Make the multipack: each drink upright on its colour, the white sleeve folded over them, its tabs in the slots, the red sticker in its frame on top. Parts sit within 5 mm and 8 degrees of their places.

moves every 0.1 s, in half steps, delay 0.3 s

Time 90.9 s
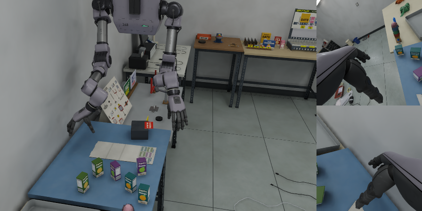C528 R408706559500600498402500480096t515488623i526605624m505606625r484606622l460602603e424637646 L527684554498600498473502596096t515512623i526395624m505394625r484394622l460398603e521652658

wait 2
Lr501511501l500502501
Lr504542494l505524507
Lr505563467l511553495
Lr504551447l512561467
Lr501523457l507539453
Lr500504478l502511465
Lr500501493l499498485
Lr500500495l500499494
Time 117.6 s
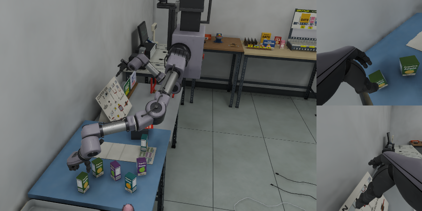C528 R432691745433571521506477597096t515488623i526605624m505606625r484606622l460602603e538702709 L418725510507598516593500463055t515488625i524418626m505419625r489460566l473462559e505658531

hold
hold
hold
hold
L499524503t500497500i500503500m500503500
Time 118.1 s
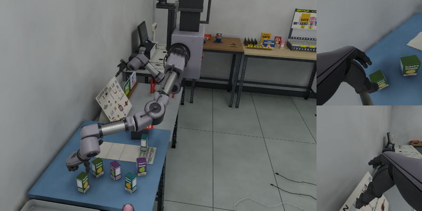C528 R432691745433571521506477597096t515488623i526605624m505606625r484606622l460602603e537702708 L418726510507598516593500463055t515488625i524418626m505419625r489460566l473462559e503658531

L500548507500498500500t500495500i500505500m500505500
L501558509m500505500
L500550504t500495500i500505500m500504500
L499542503i500502500
L499530503t501492499i500504499m500504499r500500498l500500499
L501518502t500499500i500501500m500501500r500499500l500500501
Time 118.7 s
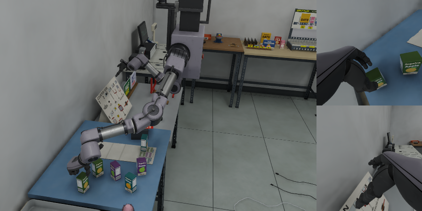C528 R432691745433571521506477597096t515488623i526605624m505606625r484606622l460602603e537702708 L418734511507598517593500464047t515484625i523422626m505423625r489460566l473462559e500662535

Lr500500501
Lm500498500r500500501
Lm500499500
Lt500498500i500502500m500502500
Lt500494500i499506500m500505500
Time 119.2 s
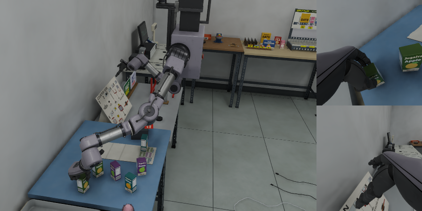C528 R432691745433571521506477597096t515488623i526605624m505606625r484606622l460602603e537702708 L418741512507598516593500464039t515480624i523425626m505426625r489460566l473462560e496664539

L500500500
Lt500495500i499506500m500505500
Lt500500499i500502500m500501500
Lt500495499i500503499m500502499r500500499l500500499
Lt501490498i500505499m500503499r500500497l500500497
Lt501487497i500506498m500504498
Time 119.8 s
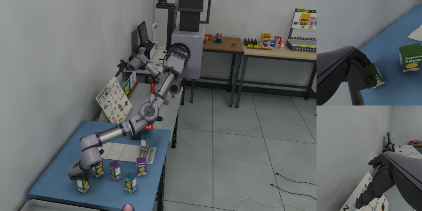C528 R432691745433571521506477597096t515488623i526605624m505606625r484606622l460602603e537702708 L418741512507598516593500464031t515477625i522431626m505430626r489460566l473462560e496664539

L500496500r500500497
L499474498i499507498m500505498r500500497l500500498
L498448497t501489498l500500498
L498422497r500500497l500500498
L500404500r500500497l500500498
L499392506
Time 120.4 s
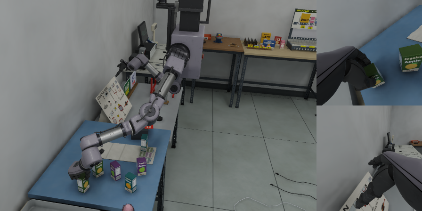C528 R432691745433571521506477597096t515488623i526605624m505606625r484606622l460602603e537702708 L418739512507598516593500464029t515475624i522431625m505430625r489460562l473462557e498664537

L495396518m500505499r500499497l500499498
L484430557502506499500
L477476595502510499500
L477496617502510499500r500499499l500499498
L482498618500510500500
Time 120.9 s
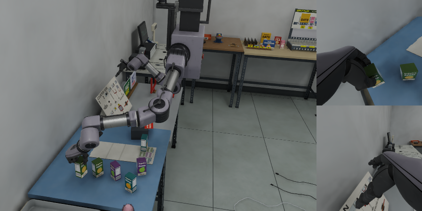C528 R432691745433571521506477597096t515488623i526605624m505606625r484606622l460602603e537702708 L417713513507599516593500464029t515475624i522431625m505430625r488459558l473462554e509649524

L489498613501508502500
L495500616501508502500
L504500616500506500500
L509500615500504500500
L517500612
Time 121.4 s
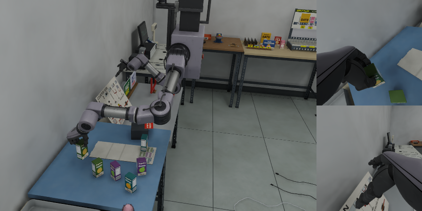C528 R432691745433571521506477597096t515488623i526605624m505606625r484606622l460602603e537702708 L413710542509598515590499456029t515475624i522431625m505430625r488458556l472460551e510655527

L523500611
L532500610501498502500
L538500609501496502500
L541498599500494500500
L543498586500492500500
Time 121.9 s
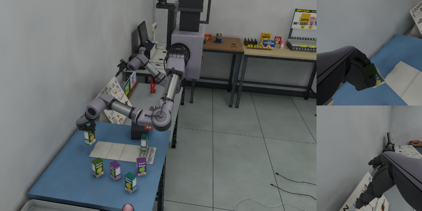C528 R432691745433571521506477597096t515488623i526605624m505606625r484606622l460602603e537702708 L416710573509599515588499453029t515475624i522431625m505430625r488458556l472460551e512673538

L541498569502492499500
L536498553502494499500
L526496538500496500500
L520496528500496500500
L512498516
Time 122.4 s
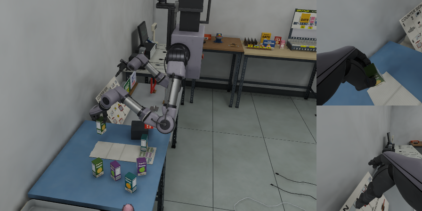C528 R432691745433571521506477597096t515488623i526605624m505606625r484606622l460602603e537702708 L428710598507599516591500459029t515475624i522431625m505430625r488458556l472460551e520692560

hold
hold
L499498498
Lt502489498r500499500l500499500 B499499501
B491498508
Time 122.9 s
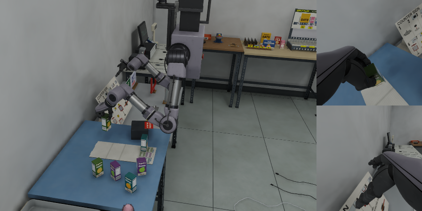C528 R432691745433571521506477597096t515488623i526605624m505606625r484606622l460602603e537702708 L432710605506598516592500461029t515475624i522431625m505430625r488458556l472460551e523697571

B478495522
B463491536
B452488547
B447486553
B447486553
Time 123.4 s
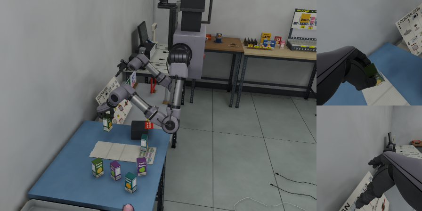C528 R433691742432571519503477597096t515488623i526605624m505606625r484606622l460602603e540702708 L437709602506598516593500464029t515475624i522431625m505431625r488457556l472460551e530697571

B451487549
B462491538
B476494524
B491498510
hold
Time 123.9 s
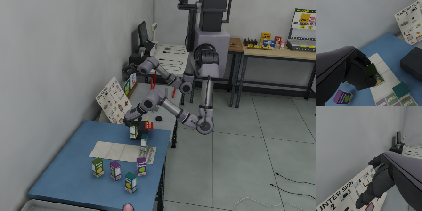C528 R448691723430571506485477596096t515488623i526605624m505606625r484606622l460602603e558702709 L478710586503598517598500482029t515475625i522431625m505431625r488457556l472460551e573697572

hold
hold
hold
hold
L498504501
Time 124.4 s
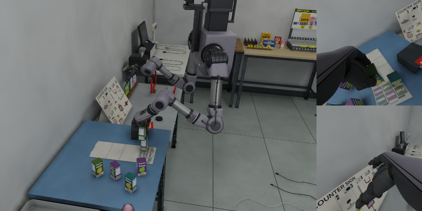C528 R450691719430571503481477595096t515488623i526605624m505606625r484606622l460602603e562702710 L487709583502598517599500486029t515475625i522431625m505431625r488457556l472460551e583697574

L498526501
L498554504499502498500
L498574504
L497584502
L500586500
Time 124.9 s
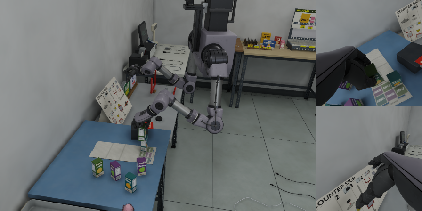C528 R450691719430571503481477595096t515488623i526605624m505606625r484606622l460602603e562702710 L487712583502598517599500486029t515475625i522431625m505431625r488457556l472460551e584697575

L503576501
L500556504
L501536509
L502522511
L501516509
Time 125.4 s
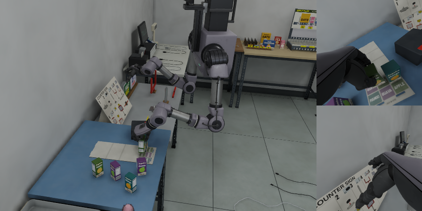C528 R451691719430571503481477595096t515488623i526605624m505606625r484606622l460602603e562702710 L487734584503599517599499485029t515475625i522431625m505431625r488457556l472460551e587700584

L500508504
hold
hold
hold
Lt500494499i500503500m500502500
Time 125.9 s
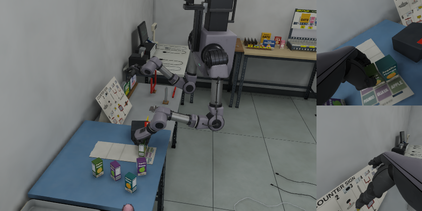C528 R451691719430571503481477595096t515488623i526605624m505606625r484606622l460602603e562702710 L487740586503599517599499485029t516475625i522431625m505431625r488457556l472460551e588701589

Lt501500500i500501500m500501500
L499498498t500501500i500499500m500499500
L499492498t500501500
L501466497i500499500m500499500
L500438493501496502500t500501500i500499500m500499500
L503438479505482504500t500505500i500495500m500495500
L506452468508464509500t500509500i501492500m500492500r500502504l500502504
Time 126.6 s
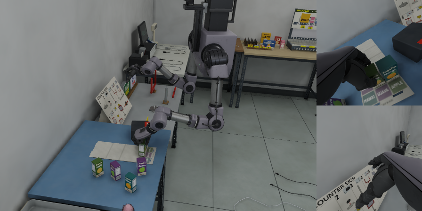C528 R451691719430571503481477595096t515488623i526605624m505606625r484606622l460602603e562702710 L487739586503599517599499485033t516477625i523430626m505429625r488457556l472460551e588701589

L510474460510448512500t499510500i501490500m500490500r500503506l501503506
L509492459513440513500i501494500m500494500r500503507
L509500459514438515500r500501506l500501504
L510500456512438516500l500500503
L511502458512438516500
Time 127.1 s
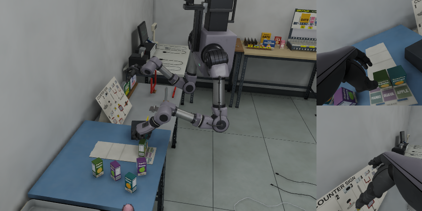C528 R451691719430571503480477595096t515488623i526605624m505606625r484606622l460602603e562702710 L488726579492597521599506511048t516484625i523422626m505421625r488459559l473462554e594699582

L511504458512436516500r500500501
L511504458512434516500
L508504457512434516500
L508506457512436516500
L509504459512436516500
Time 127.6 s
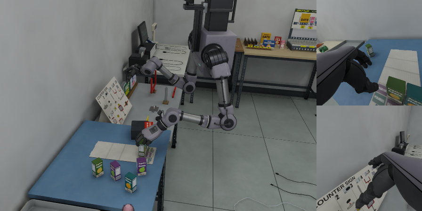C528 R451691719430571503480477595096t515488623i526605624m505606625r484606622l460602603e562702710 L489726568466591521575513564054t515488625i524419626m505419625r489460565l473462559e604698586

L509504459511436514500
L508504460513436513500
L504504462513438513500
L505504464511440514500
L505502471509452511500
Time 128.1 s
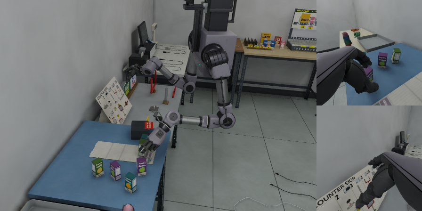C528 R451691719430571503481477595096t515488623i526605624m505606625r484606622l460602603e562702710 L491726555444583505523510597054t515488625i524419626m505419625r489460566l473462559e603699594

L503502479506468506500
L501500490502484503500
L501500497
hold
hold
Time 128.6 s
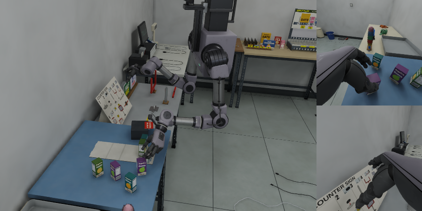C528 R451691719430571503481477595096t515488623i526605624m505606625r484606622l460602603e562702710 L492726546438577485477500597054t515488625i524419626m505419625r489460566l473462559e595701596

L494526499500498500500t500498500i500502500m500502500
L489550498t500495500i500505500m500505500
L489556498502498499500m500505500
L491548496t500496500i500504500m500504500
L492540498500498500500
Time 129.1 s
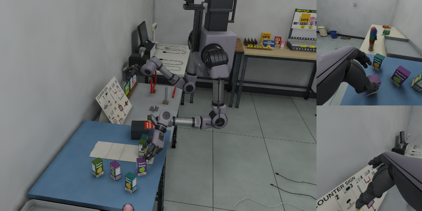C528 R451691719430571503481477595096t515488623i526605624m505606625r484606622l460602603e562702710 L492728545438576483474500596054t515488625i524419626m505419625r489460566l473462559e594702597

L494532499t500493499i500504499m500504499r500500498l500500499
L497518499t500498500i500501500m500501500r500500501l500500501
Lr500500501
L500500500t500502500l500500501
hold
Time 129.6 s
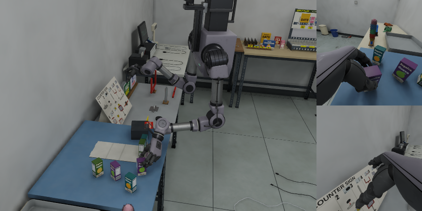C528 R450691719430571503481477595096t515488623i526605624m505606625r484606622l460602603e562702710 L489740545438577482472500596042t515482625i523425625m505425625r489460565l473462559e590702597

Lt500498500i500502500m500502500
Lt500495500i499506500m500505500
Lt500495500m500505500
Lt500495500i499506500m500505500
Lt500501500i499506500m500505500
Lt500498499i500502499m500501499l500500499
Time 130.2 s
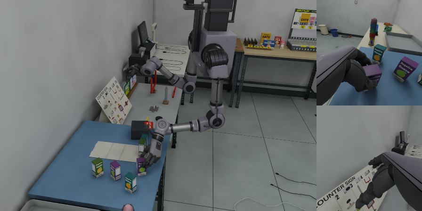C528 R451691719430571503481477595096t515488623i526605624m505606625r484606622l460602603e562702710 L489741545438577482472500596037t515479624i523428626m505428625r489460566l473462560e590702597

Lt501492499i500503499m500502499r500500498l500500498
Lt501486497i500503498m500503498r500500497l500500497
L500498500500502500500i500505499
L500488500500510500500i499507499m500505499r500500497l500500498
L499476498500518500500m500506499r500500497l500500498
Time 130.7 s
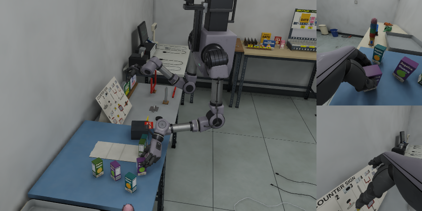C528 R450691719430571503481477595096t515488623i526605624m505606625r484606622l460602603e562702710 L489741545438577482472500596031t515478624i522432625m505431625r489460566l473462559e590702597

L499472503500532500500m500506498l500500498
L499474510500546500500r500500497l500500498
L500482514500554500500
L496488517498556501500r500499497l500499498
L495492515498558501500
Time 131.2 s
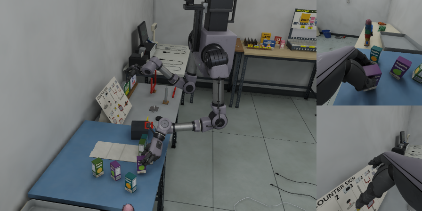C528 R450691719430571503480477595096t515488623i526605624m505606625r484606622l460602603e562702710 L489737545437577491486500599029t514476624i522432626m505431625r489460561l473462556e595701594

L495496515500556500500
L495496515503556501500t502488498m500505499r500499498l500499498
L494498516503556501500
L493496519500556500500
L494498520500556500500r500498499l500499499
